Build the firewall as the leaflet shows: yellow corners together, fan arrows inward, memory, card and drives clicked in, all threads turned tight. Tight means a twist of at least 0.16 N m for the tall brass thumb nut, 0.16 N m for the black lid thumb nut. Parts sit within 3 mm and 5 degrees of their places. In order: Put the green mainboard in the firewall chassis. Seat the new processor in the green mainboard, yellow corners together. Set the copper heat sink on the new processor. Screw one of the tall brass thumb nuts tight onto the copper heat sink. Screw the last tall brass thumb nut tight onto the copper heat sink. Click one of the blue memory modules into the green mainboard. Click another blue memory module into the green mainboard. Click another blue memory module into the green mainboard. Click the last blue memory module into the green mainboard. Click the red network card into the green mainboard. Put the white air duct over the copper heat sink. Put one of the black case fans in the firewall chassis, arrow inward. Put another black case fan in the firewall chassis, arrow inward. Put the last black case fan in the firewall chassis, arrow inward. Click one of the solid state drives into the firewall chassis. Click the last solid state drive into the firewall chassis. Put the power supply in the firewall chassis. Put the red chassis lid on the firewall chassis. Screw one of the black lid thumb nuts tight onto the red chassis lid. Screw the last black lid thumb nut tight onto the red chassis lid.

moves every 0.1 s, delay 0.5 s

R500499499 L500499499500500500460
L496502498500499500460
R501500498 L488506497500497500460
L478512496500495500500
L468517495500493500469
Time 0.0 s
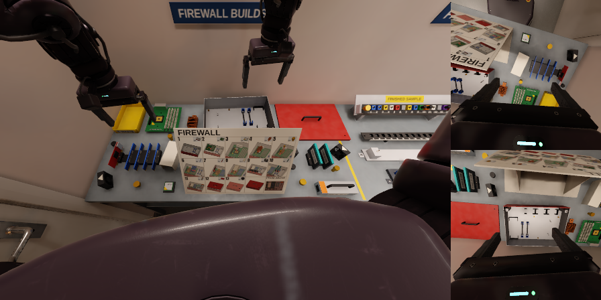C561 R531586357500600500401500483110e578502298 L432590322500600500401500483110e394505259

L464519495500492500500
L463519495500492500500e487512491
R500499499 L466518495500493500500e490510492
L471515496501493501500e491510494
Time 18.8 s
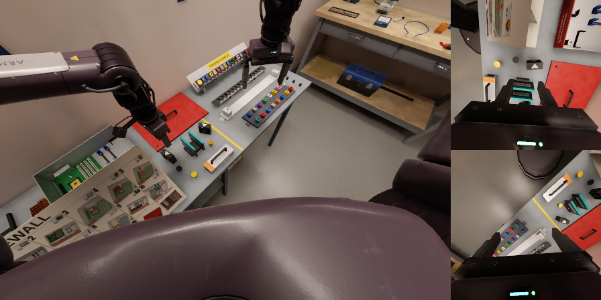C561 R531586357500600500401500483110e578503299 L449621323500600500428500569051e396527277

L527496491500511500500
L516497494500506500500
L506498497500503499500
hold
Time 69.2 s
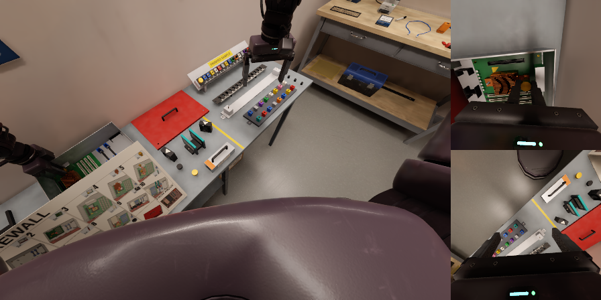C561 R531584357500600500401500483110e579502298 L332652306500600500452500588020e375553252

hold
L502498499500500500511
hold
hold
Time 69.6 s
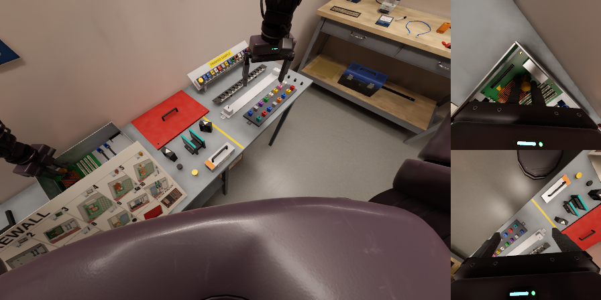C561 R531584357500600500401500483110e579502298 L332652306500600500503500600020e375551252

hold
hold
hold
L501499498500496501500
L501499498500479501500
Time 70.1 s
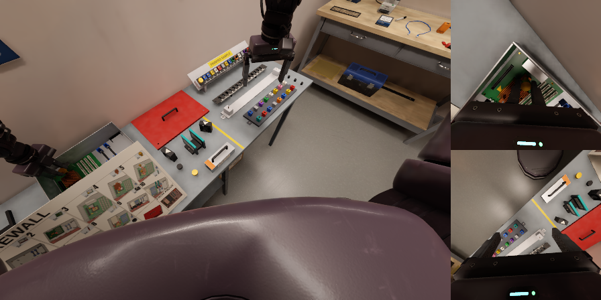C561 R531584357500600500401500483110e579502298 L332652306500600500504500600028e375551252

L501499498500461500500
L501499498500452500500
L502499498500451500500
L502499498500451500500e503505504
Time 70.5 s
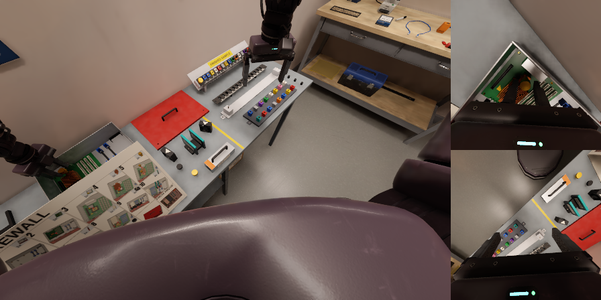C561 R531584357500600500401500483110e578502298 L332652306500600500502500600031e375551252

L502498498500450500500
L502498499501450500500
L501499499501451500500
L502499499500451500500
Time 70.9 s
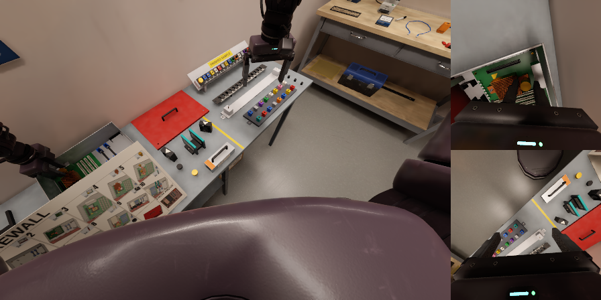C561 R531584357500600500401500483110e579502298 L332652306500600500440500580031e375554252

L502499499500451500500
L502498498500451500500
L502498498500451500500
L502499499500451500500e504503506
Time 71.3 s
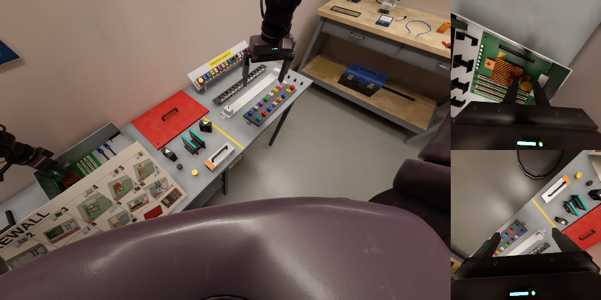C561 R531584357500600500401500483110e578502298 L332652306500600500402500517031e375556251

L502499499501451500500
L502498499501451500500
L502499498500454500500
L502499499500471500500
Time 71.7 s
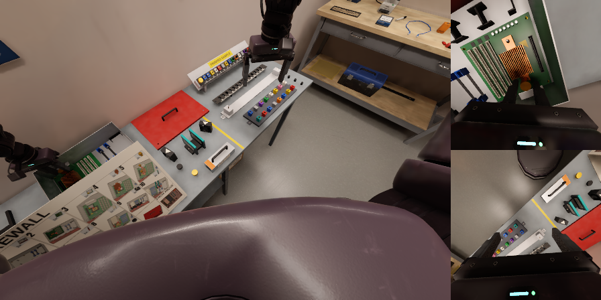C561 R531584357500600500401500483110e578502298 L332652306500600500416500446031e376559251

L502499499500490500500
hold
L502498499500500500479
hold
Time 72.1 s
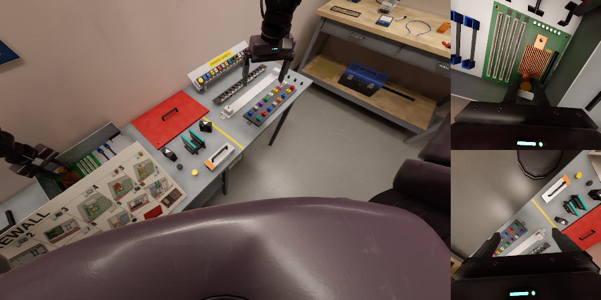C561 R531584357500600500401500483110e578502298 L332652306500600500466500406031e375559250

L502498498
hold
hold
hold
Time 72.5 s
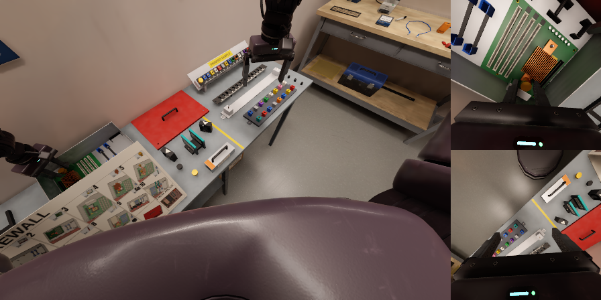C561 R531584357500600500401500483110e579502298 L332652306500600500483500402031e376560251

L502499499500504500500
L502499499500521500500
L502499499500539500500
L502499499500548500500
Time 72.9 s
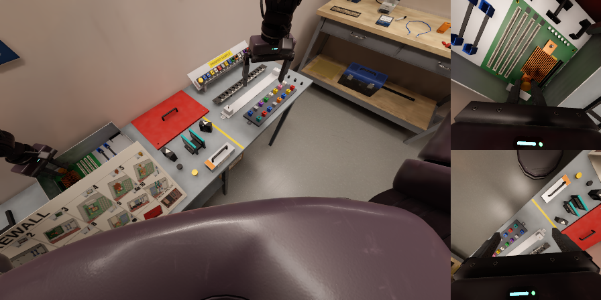C561 R531584357500600500401500483110e579502298 L332652306500600500483500402021e376560251

L502499499500550500500
L502499499500550500500
L502499499500549500500e502493505
L502499499500549500500
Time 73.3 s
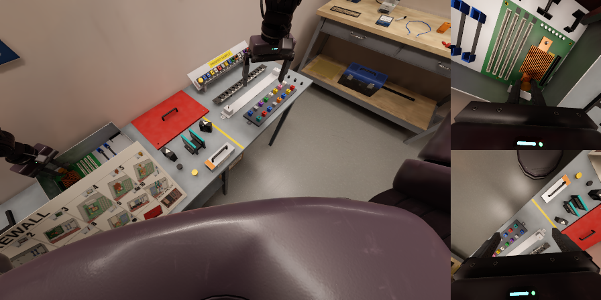C561 R531584357500600500401500483110e578502298 L332652306500600500462500408020e376560251

L502499499500549500500
L502499499500549500500
L502499499500550500500
L502499499500550500500
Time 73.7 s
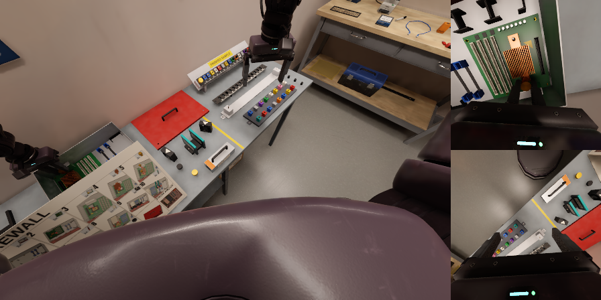C561 R531584357500600500401500483110e578502299 L332652306500600500406500467020e375557251

L502498499500549500500
L502498499500549500500
L502498499500549500500
L502498499500549500500e503493507
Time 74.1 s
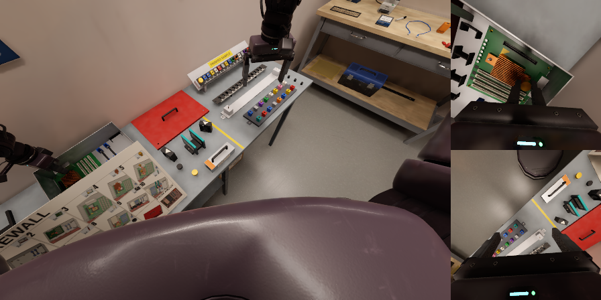C561 R531584357500600500401500483110e578502299 L332652306500600500409500540020e375555252

L502498499500546500500
L502498499500529501500
hold
L502498499500501500500
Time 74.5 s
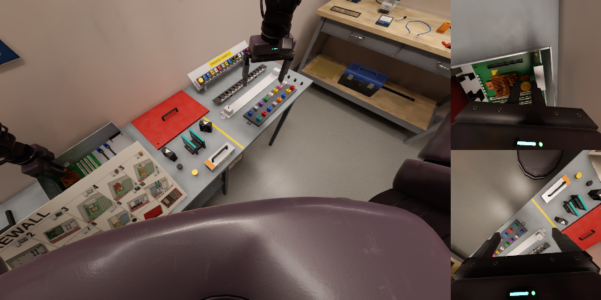C561 R531584357500600500401500483110e579502298 L332652306500600500461500592020e375553252

hold
hold
L502498499500500500511
hold
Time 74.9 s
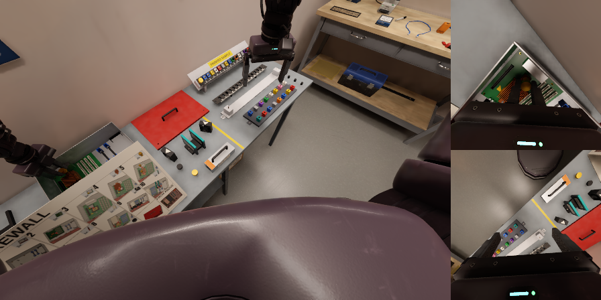C561 R531584357500600500401500483110e579502298 L332652306499600500504500600020e375551252

hold
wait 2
L501499498
L501499498500496500500
L501499498500479500500
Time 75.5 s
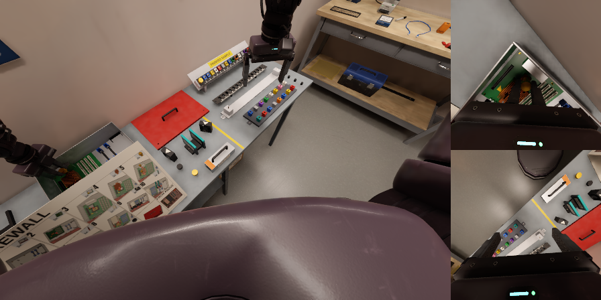C561 R531584357500600500401500483110e579502298 L332652306500600500504500600020e376551252

L502499498500461500500
L502499498500452500500
L501498499500451500500
L502498498500451500500
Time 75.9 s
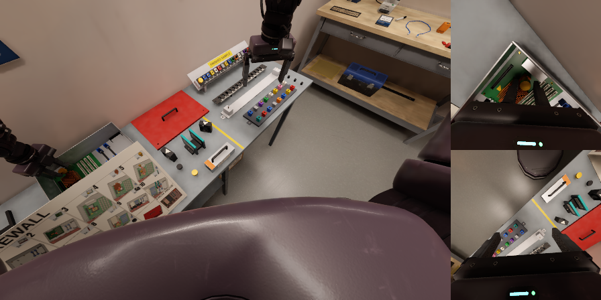C561 R531584357500600500401500483110e578502298 L332652306500600500503500600031e375551252

L502499498500451500500
L501499498500451500500
L502499499500451500500
L502499499500450501500e502504504
